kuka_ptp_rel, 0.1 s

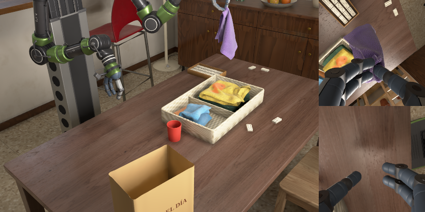R joints -10 -19 130 -15 -74 -158, 393 -194 153, 0 0 -100, -97 22 0, 33, tips 0 -25 146, 12 25 146, -12 24 146. L joints 22 25 121 -8 -85 -164, 602 441 415, 37 9 -92, 71 61 35, 0, tips 0 11 145, 12 -4 146, -12 -5 147. Torso joints 665. Base. Camera 1334 -1145 864, -51 69 -51, 82 57 -4

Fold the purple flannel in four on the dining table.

R: PTP_REL {A1 0.15, A2 -0.07, A3 0.05, A4 0.02, A5 0.00, A6 -0.01}
R: GRIP(32.8)
L: PTP_REL {A1 -0.59, A2 -1.20, A3 2.34, A4 0.17, A5 -1.20, A6 -0.36}
